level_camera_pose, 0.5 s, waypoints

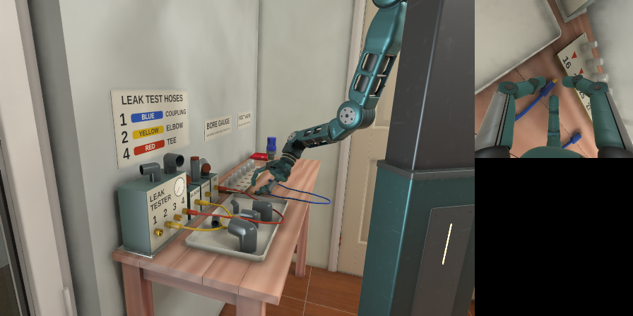R 90 381 1043, -66 72 23, -6 -35 94, 33, tips 0 -25 153, 22 13 152, -22 13 153. Base. Camera 1211, 0 24 97, 100 -1 0
R523595511434572523494465594033t500500500i500500500m500500500 B500500500

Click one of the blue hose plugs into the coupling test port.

R527593509434572523494465594033
